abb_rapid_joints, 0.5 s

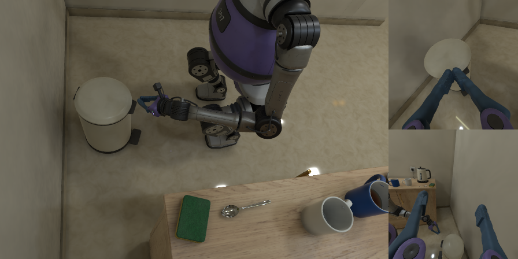R joints 61 36 -8 106 -74 74 -5, 475 -177 1130, 27 96 -7, 95 -28 -17, 100. L joints -5 24 -19 96 -123 35 -45, 465 169 490, 60 -58 -56, -69 -72 0, 0. Torso joints 31. Camera 560 788 1492, -25 -41 -87, -96 17 20
T_ROB_R: MoveAbsJ [61.4,35.7,-7.6,105.8,-73.6,73.9,-5.0], vmax, fine, tool0;
T_ROB_R: g_MoveTo 100.0;
T_ROB_L: MoveAbsJ [-5.2,24.2,-18.9,96.0,-122.7,35.1,-44.8], vmax, fine, tool0;
T_ROB_L: g_MoveTo 0.0;
Set_torso [31.4];

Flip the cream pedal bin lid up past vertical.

T_ROB_R: MoveAbsJ [61.5,35.7,-7.6,105.8,-73.5,74.0,-5.0], vmax, fine, tool0;
T_ROB_L: MoveAbsJ [-2.3,18.9,-26.1,74.7,-103.7,23.0,-71.0], vmax, fine, tool0;
